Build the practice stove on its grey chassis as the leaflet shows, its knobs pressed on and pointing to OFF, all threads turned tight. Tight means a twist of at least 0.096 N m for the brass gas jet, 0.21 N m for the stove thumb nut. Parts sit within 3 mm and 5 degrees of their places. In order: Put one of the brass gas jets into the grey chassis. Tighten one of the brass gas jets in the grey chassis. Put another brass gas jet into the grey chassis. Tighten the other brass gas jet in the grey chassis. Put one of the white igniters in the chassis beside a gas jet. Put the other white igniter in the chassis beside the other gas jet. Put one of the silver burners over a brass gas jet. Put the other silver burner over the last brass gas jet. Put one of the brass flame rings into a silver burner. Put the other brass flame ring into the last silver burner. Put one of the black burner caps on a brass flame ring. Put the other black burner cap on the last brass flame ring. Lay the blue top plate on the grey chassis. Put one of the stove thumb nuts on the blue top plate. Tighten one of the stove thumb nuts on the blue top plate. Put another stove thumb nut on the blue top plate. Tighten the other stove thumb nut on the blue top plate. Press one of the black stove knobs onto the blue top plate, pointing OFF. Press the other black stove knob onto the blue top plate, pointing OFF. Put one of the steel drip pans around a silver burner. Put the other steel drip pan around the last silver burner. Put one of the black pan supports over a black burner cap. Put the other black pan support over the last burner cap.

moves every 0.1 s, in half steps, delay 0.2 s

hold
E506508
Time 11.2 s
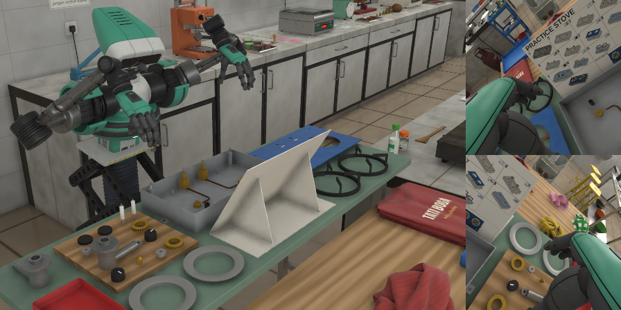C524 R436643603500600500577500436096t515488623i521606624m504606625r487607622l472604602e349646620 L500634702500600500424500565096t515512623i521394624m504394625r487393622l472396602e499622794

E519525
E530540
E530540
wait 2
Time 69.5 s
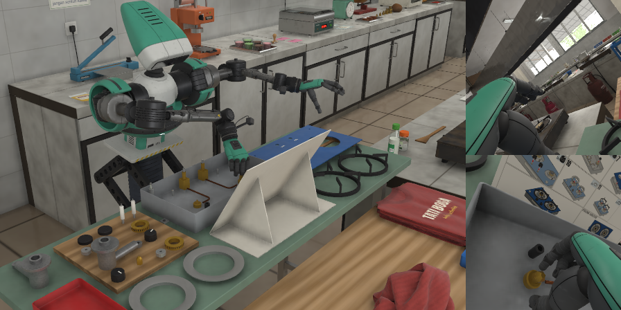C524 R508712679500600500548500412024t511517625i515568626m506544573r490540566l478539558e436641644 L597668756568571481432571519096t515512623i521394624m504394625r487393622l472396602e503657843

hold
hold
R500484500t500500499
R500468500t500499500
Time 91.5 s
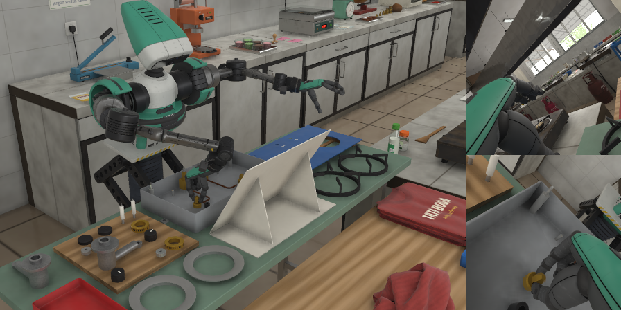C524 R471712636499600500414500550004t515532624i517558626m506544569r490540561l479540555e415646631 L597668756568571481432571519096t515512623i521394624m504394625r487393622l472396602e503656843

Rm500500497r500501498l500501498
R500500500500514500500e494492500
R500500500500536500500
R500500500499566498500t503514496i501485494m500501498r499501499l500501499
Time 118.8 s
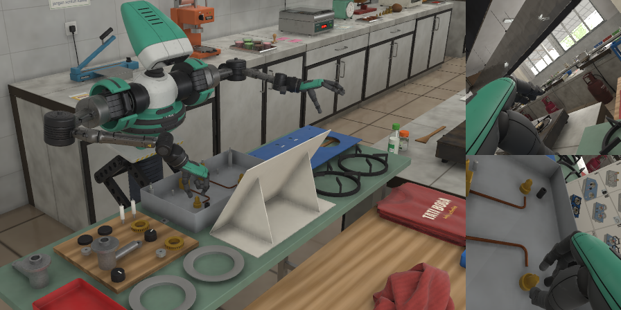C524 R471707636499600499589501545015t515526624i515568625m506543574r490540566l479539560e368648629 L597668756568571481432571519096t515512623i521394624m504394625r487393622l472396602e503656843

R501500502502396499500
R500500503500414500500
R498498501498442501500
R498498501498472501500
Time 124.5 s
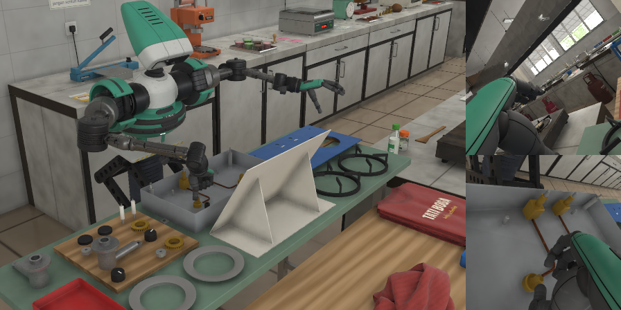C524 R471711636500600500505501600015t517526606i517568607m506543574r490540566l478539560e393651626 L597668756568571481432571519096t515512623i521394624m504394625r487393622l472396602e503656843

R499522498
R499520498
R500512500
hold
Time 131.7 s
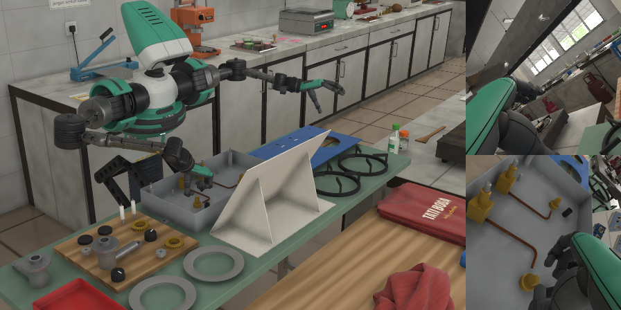C524 R471708636500600500570500571016t517525608i517569610m506544574r490540566l479539560e375649627 L597668756568571481432571519096t515512623i521394624m504394625r487393622l472396602e503656843

Rt501470507i501523505
Rt499483500
Rt497492499i500506499
hold
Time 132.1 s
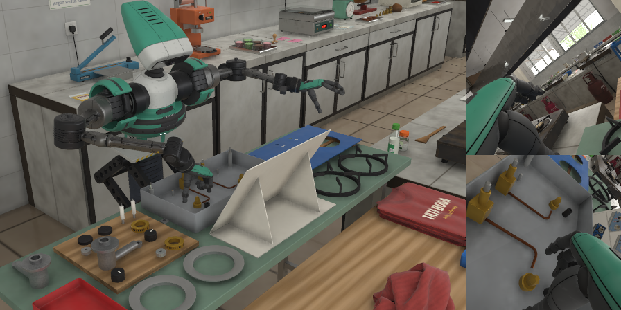C524 R471708636500600500570500571066t518492624i515602625m506544574r490540566l479539560e375649627 L597668756568571481432571519096t515512623i521394624m504394625r487393622l472396602e503656843

hold
hold
R496482498500506500500t500505501i500495501
R489464496500510500500t500511501i500489501
R482454494500514500500t500515501i500488500
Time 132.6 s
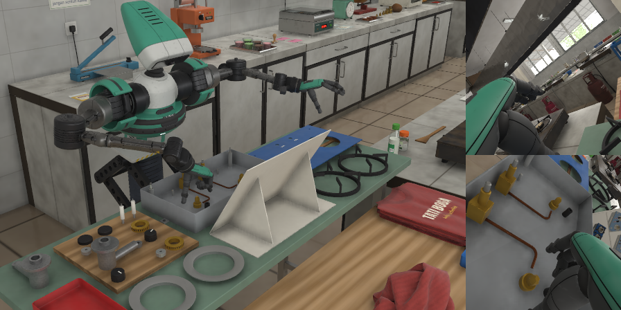C524 R471708636500600500570500571071t515488623i515604624m506544574r490540566l479539560e375649627 L597668756568571481432571519096t515512623i521394624m504394625r487393622l472396602e503656843

R477456491500516500500t500513500i500492499
R466458484500518500500t500512500i500492499
R452464480501520502500t500513500i500488500
R444472477501520502500t500513500i500487500
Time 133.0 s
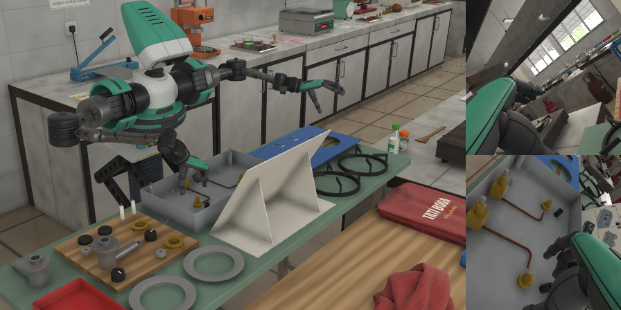C524 R468700634500600500576500564049t515503624i515590625m506544574r490540566l479539560e370648629 L597668756568571481432571519096t515512623i521394624m504394625r487393622l472396602e503656843

R441480477500520500500t500511500i500488500
R440486475500520500500t500509500i500493500
R437492475500520500500t500502500i500496500
R436498473500520500500t500502500i500496500
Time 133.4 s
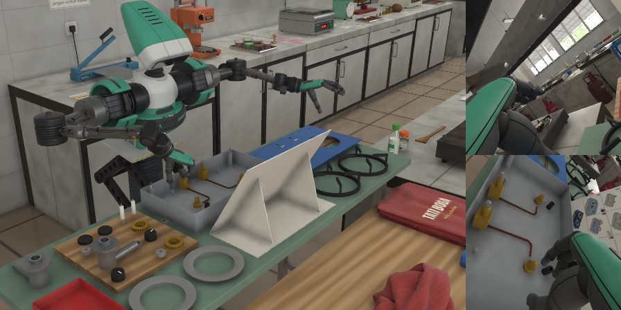C524 R459694630500600500584500554029t515517624i515577625m506544574r490540566l479539560e357649633 L597668756568571481432571519096t515512623i521394624m504394625r487393622l472396602e503656843

R436502473500520500500t500502500
R436504473501520502500t501514497i501486497m500500498r500500498l500501498
R437504475501518502500t500502500i500498500m500500501r500500501l500501500
R438504474500518503500i499503501m500500501r500500501l500500501e460518539
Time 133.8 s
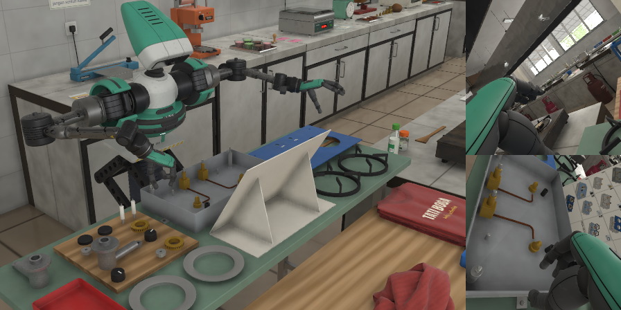C524 R444693624501600500592500539019t515522624i515570625m506543574r490540566l479539560e345652641 L597668756568571481432571519096t515512623i521394624m504394625r487393622l472396602e503656843

R441504477498518501500e463520537
R448502479500516500500e467516533
R456500482500514500500i500501500e474510528
R463502484500512500500e481508521
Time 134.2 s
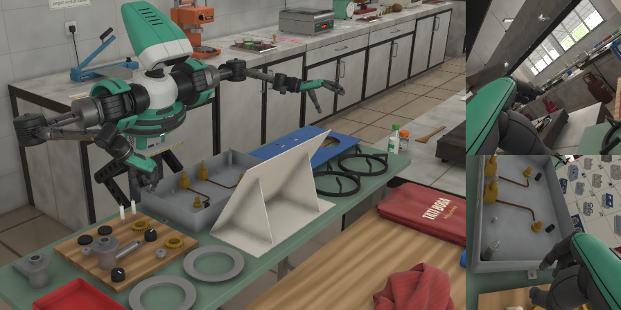C524 R431694619500600500596500526016t515525624i515568626m506543574r490540566l479539560e336656649 L597668756568571481432571519096t515512623i521394624m504394625r487393622l472396602e503657843

R470504489500510500500e486508517
R482502491e492504509
Re498500501
hold
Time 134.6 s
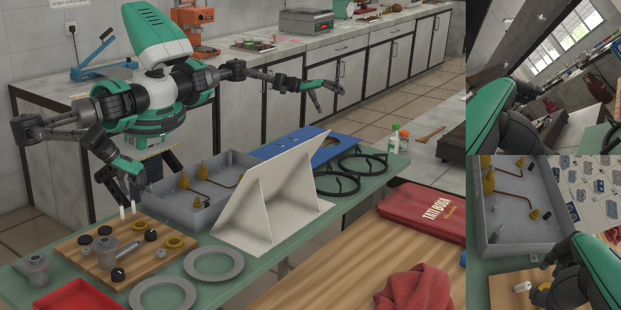C524 R423694616500600500598500518017t515525624i515569626m506543574r490540566l479539560e331658654 L597668756568571481432571519096t515512623i521394624m504394625r487393622l472396602e503657843

hold
R500518503
R498534504
R498538504498500501500
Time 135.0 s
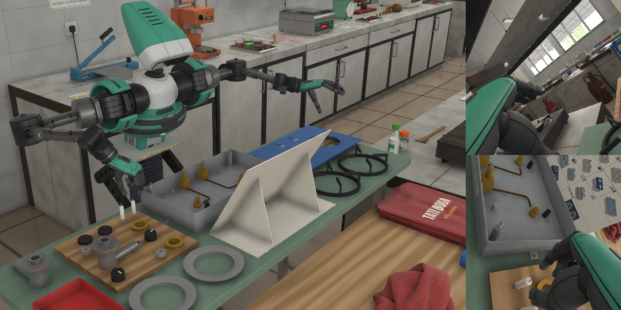C524 R422695615500600500599500517017t515525624i515569626m506543574r490540566l479539560e331658655 L597668756568571481432571519096t515512623i521394624m504394625r487393622l472396602e503657843

R500532503
R500530500
R500526500
R500516500
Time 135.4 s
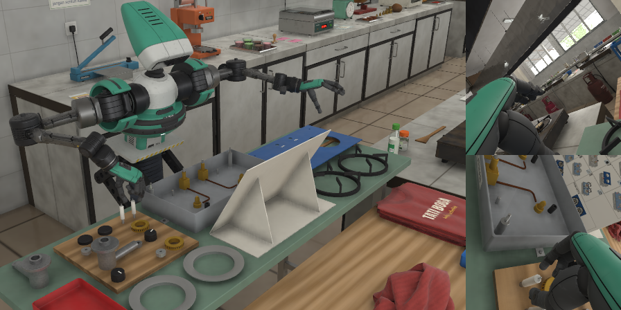C524 R422702616499600500599501517017t515525624i515569626m506543574r490540566l479539560e330658656 L597668756568571481432571519096t515512623i521394624m504394625r487393622l472396602e503657843

hold
hold
Rt500503500i500497500
Rt500505500i500494500
Rt500505500
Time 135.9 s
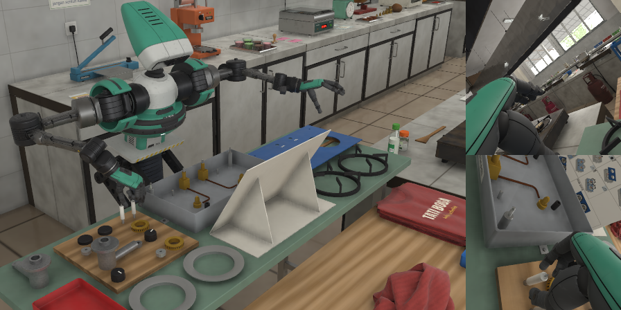C524 R422705616500600500599500517017t515525624i515569626m506543574r490540566l479539560e330658656 L597668756568571481432571519096t515512623i521394624m504394625r487393622l472396602e503657843

Rt500505500i500494500
Rt500504500i500494500
Rt500504500i501494500
Rt500504500i501494500
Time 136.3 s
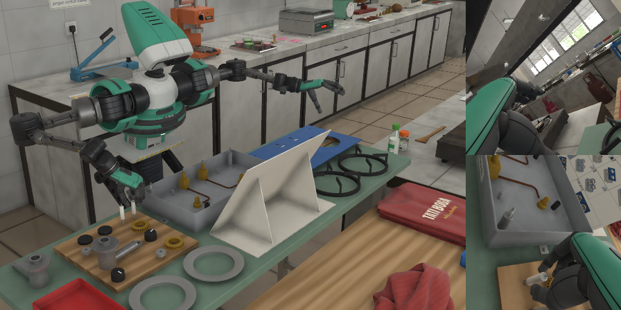C524 R422705616500600499599500517007t515531624i515562626m506543574r490540566l479539560e330658656 L597668756568571481432571519096t515512623i521394624m504394625r487393622l472396602e503657843

Rt500505500i501494500
Rt501505499i501494498m500500499l500500499
Rt501510496i502489495m500500497r500500497l500500497
Rt501515494i502486493l501500497
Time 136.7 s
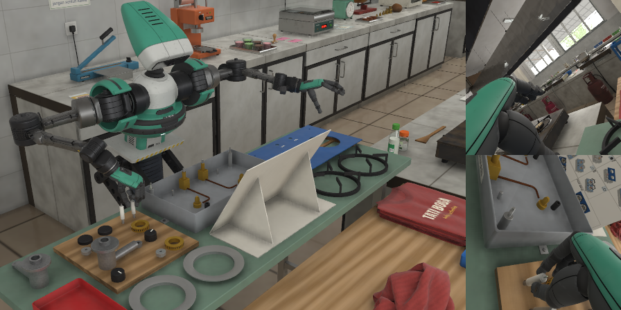C524 R422705616500600499599500517002t515533625i516558627m506543574r490540566l479539560e330658656 L597668756568571481432571519096t515512623i521394624m504394625r487393622l472396602e503657843

Ri502486495m500500497r500500497
Rm500500497r500500497l501501497
Rt502514496m500500497
Ri503485494m500500497r500500497l500500498
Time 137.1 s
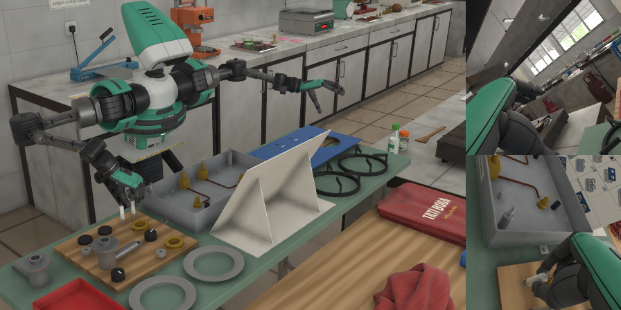C524 R422705616500600500599500517001t515534624i516557625m506544571r490540563l479539557e330658656 L597668756568571481432571519096t515512623i521394624m504394625r487393622l472396602e503657843

Rm500500497r500500497l500500498
hold
Rm500500497r500501497l500501498
hold
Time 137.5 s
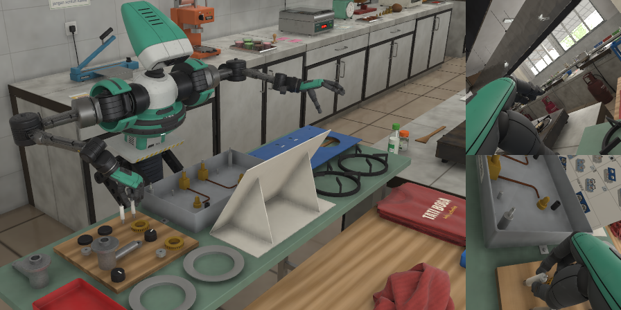C524 R422705616500600500599500517001t515534624i517556625m507544567r491540560l479540554e330658656 L597668756568571481432571519096t515512623i521394624m504394625r487393622l472396602e503657843

R500498500
R500484500t502515495i501486495m500501498r499501499l500501499
R500468500
R503456503e502504493
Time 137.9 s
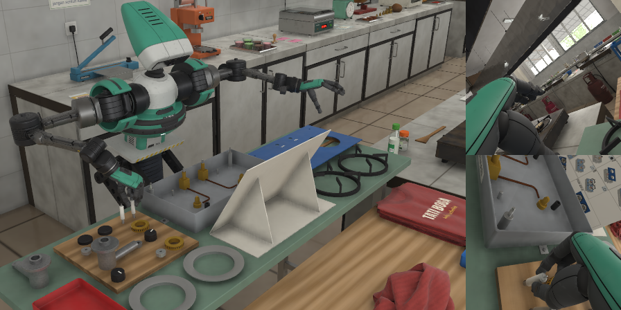C524 R422705616500600499599500517001t515534624i517556625m507544565r491541557l479541552e330658656 L597668756568571481432571519096t515512623i521394624m504394625r487393622l472396602e503657843

R511446507501498502500r500502499e511506491
R531436518e515496477
R551430530500496500500
R570440543500494500500
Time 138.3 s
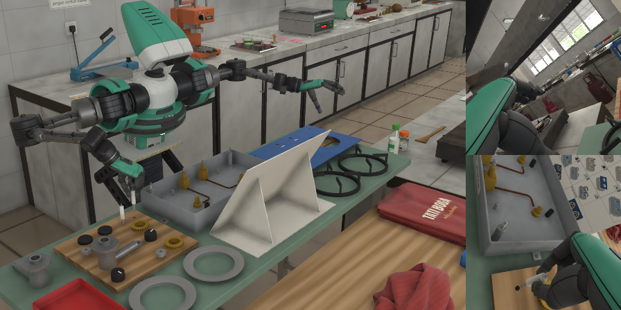C524 R423697616499600500598501517001t515534624i516557626m507545563r490542556l478542551e331659655 L597668756568571481432571519096t515512623i521394624m504394625r487393622l472396602e503656843

R584452550
R593468555502496499500
R595478556502496499500
R596486558502494499500
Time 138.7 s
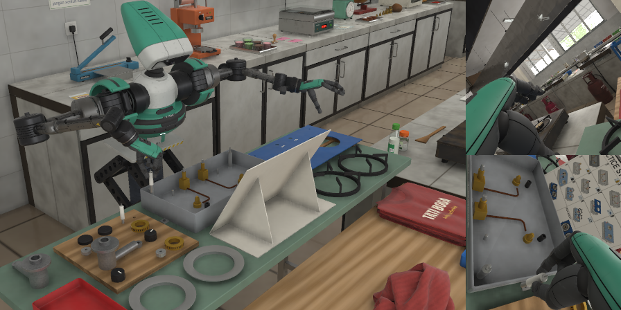C524 R439683626499600500598501521001t515534624i516557626m507545563r490543556l478542551e338654646 L597668756568571481432571519096t515512623i521394624m504394625r487393622l472396602e503656843

R596490558
R596494558499496498500e580468456
R596498558499496498500e586466462
R596500558500496497500
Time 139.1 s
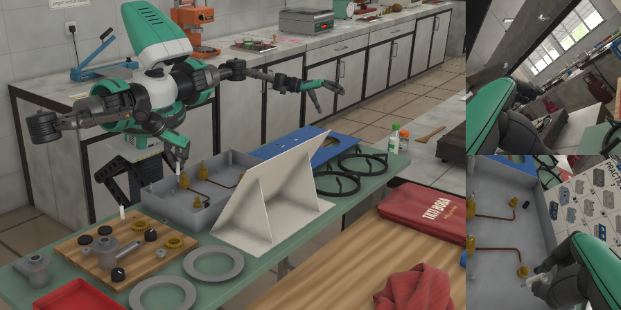C524 R459681638499600500597501524001t515534624i516557626m507545563r490543556l478542551e353649636 L597668756568571481432571519096t515512623i521394624m504394625r487393622l472396602e503656843

R596502558502496499500
R597502556499496498500
R597502556499496498500e603474489
R597502556500496497500e602476497
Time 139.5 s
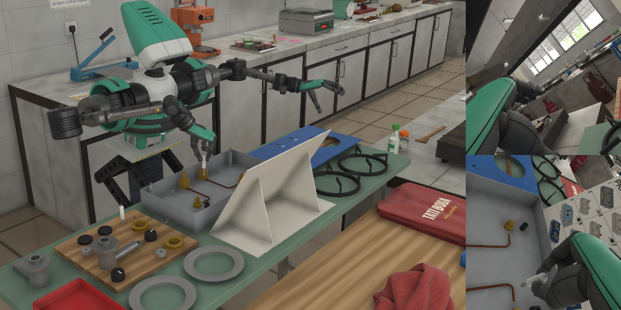C524 R479681650499600500596501527001t515534624i516557626m507545563r490543556l478542551e372643629 L597668756568571481432571519096t515512623i521394624m504394625r487393622l472396602e503656843

R596504555500496497500e605480506
R595510556499496498500e605486513
R593514555499496498500e601488520
R583530548500496497500
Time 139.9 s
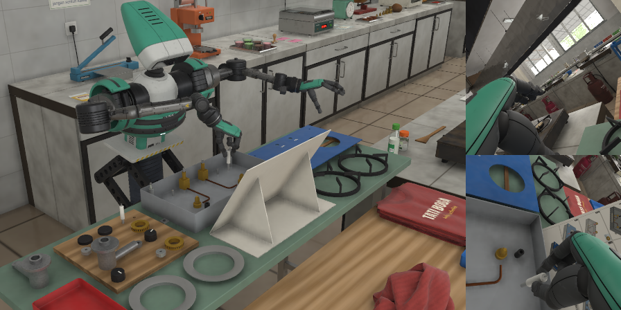C524 R500682662499600500595501530001t515534624i516557626m507545563r490543556l478542551e395638628 L598668756568571481432571519096t515512623i521394624m504394625r487393622l472396602e503656843

R569540538500496497500
R542546522
R519542507
R503526497
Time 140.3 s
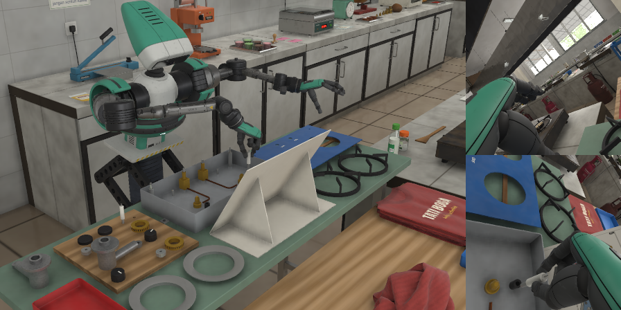C524 R516688672499600500594501534001t515534624i516557626m507545563r490543556l478542551e414638632 L598668756568571481432571519096t515512623i521394624m504394625r487393622l472396602e503656843

hold
R499500498
hold
R499502498
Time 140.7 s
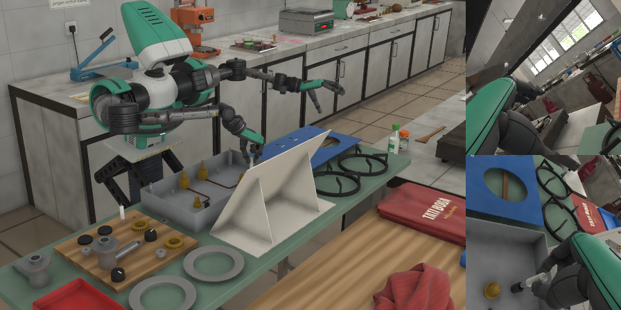C524 R517693672500600500594500533001t515534624i516557626m507545563r490543556l478542551e417640632 L597668756568571481432571519096t515512623i521394624m504394625r487393622l472396602e503656843

R499510496
R500516494502498499500
R502512496
hold
hold
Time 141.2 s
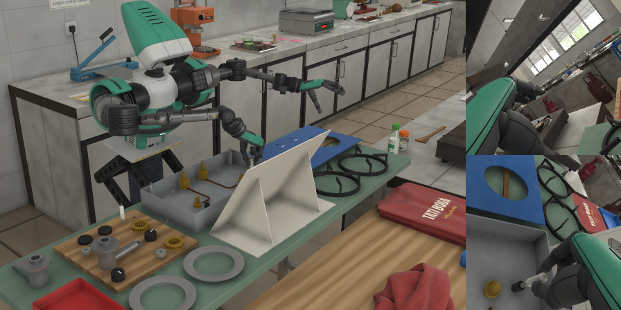C524 R517695672500600500594500534001t515534624i516557626m507545563r490543556l478542551e416641632 L597668756568571481432571519096t515512623i521394624m504394625r487393622l472396602e503656843

hold
R500500500
R500504500
hold
R500504500
R498504501
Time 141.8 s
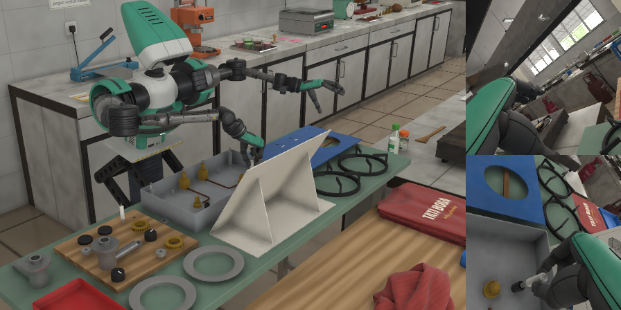C524 R517696672500600501594499534001t515534624i516557626m507545563r490543556l478542551e416642632 L597668756568571481432571519096t515512623i521394624m504394625r487393622l472396602e503656843

R496504501
R499502498
R502502499e501494502
R502504499
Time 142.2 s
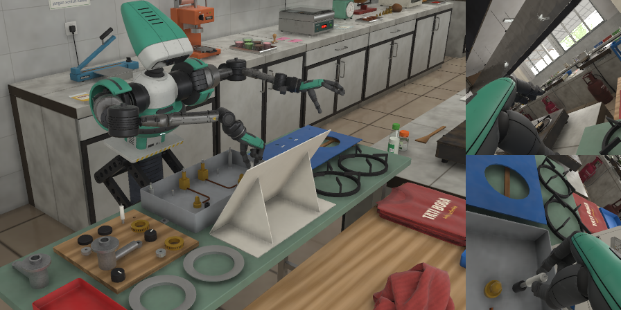C524 R517697672500600501594499534001t515534624i516557626m507545563r490543556l478542551e416643632 L598668756568571481432571519096t515512623i521394624m504394625r487393622l472396602e503656843

R500504500
R498502501
hold
hold
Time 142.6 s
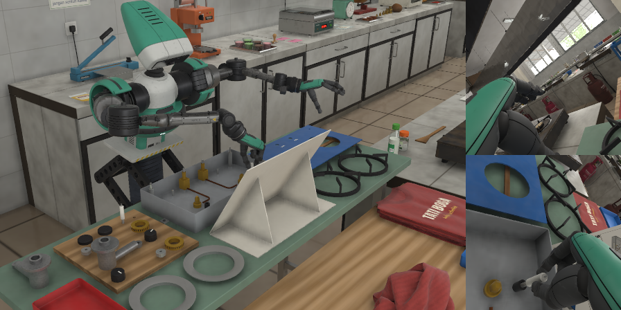C524 R517698672500600501594500534001t515534624i516557626m507545563r490543556l478542551e416642632 L598668756568571481432571519096t515512623i521394624m504394625r487393622l472396602e503656843

R500506500
R500514500
R498518501
R498518501
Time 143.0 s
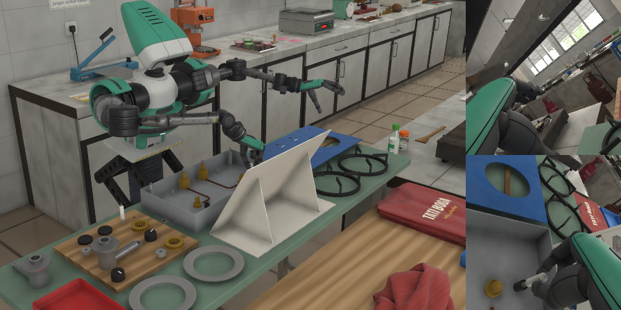C524 R517699672500600501594499534001t515534624i516557626m507545563r490543556l478542551e416642632 L597668756568571481432571519096t515512623i521394624m504394625r487393622l472396602e503656843

R497518500
R499518498
R500510500
hold
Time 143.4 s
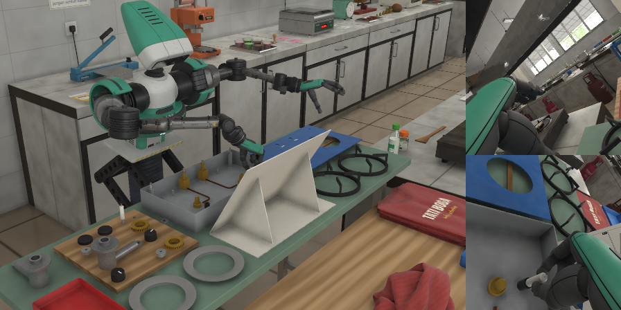C524 R517703672500600501594500534001t515534624i516557626m507545563r490543556l478542551e417644632 L598668756568571481432571519096t515512623i521394624m504394625r487393622l472396602e503656843

hold
Rt502511497i502489496
Rt501504499i501496499
Rt500499500i500501500
Rt500499500i500501500
Rt500498500i500502500
Rt500498500i499502500
R500500500t500495500i499507500m500500502r500499501l500499501
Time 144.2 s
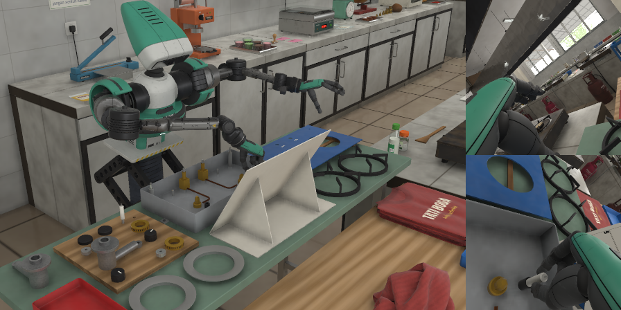C524 R517703672500600501594500534005t515532624i516559626m507545563r490543556l478542551e417645632 L597668756568571481432571519096t515512623i521394624m504394625r487393622l472396602e503656843

Rt500492500i499510500m500500504r500499502l500498504
R500500500499502498500t500494500m500499504r500498506l500499503
Rm500497505r500499504l501499505
R500498500500500500500m500499505r500499506
Rm500500503r500499505l501499504
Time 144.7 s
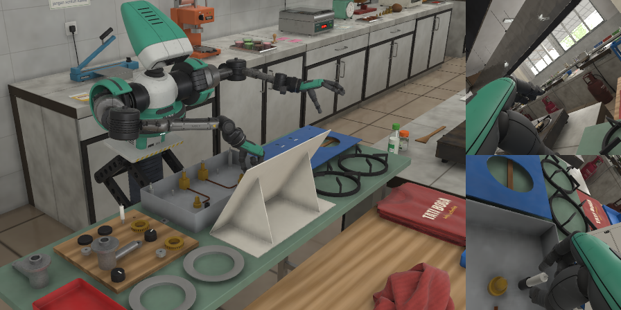C524 R517704672501600500594499534016t515525624i515568626m507544567r490542559l478540554e417645632 L598668756568571481432571519096t515512623i521394624m504394625r487393622l472396602e503656843

Rm500500502r500499503l500500502
Rm500500502r500500502l500500502
hold
Rm499500502
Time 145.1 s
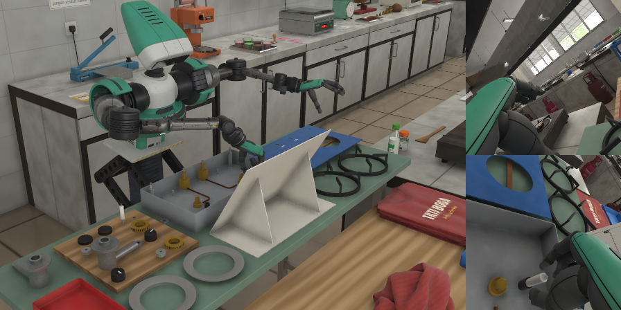C524 R517703672501600500594499534017t515524624i515570626m507543571r490540565l479539558e417645632 L598668756568571481432571519096t515512623i521394624m504394625r487393622l472396602e503656843

Rm499501502
R499498498
R499484498m500501501
R498470501i500499499
R498464501
R497464500
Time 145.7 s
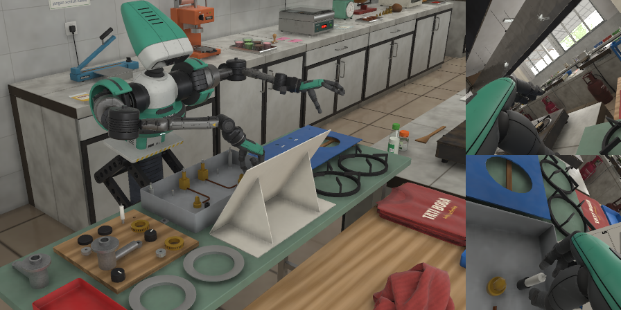C524 R517701672501600500594499534017t515524624i515570626m506543574r490540566l479539560e416644632 L598668756568571481432571519096t515512623i521394624m504394625r487393622l472396602e503656843

R493458495500502500500e489478499
R483456489500504500500e479472497
R456462472500508500500
R430470457500512500500
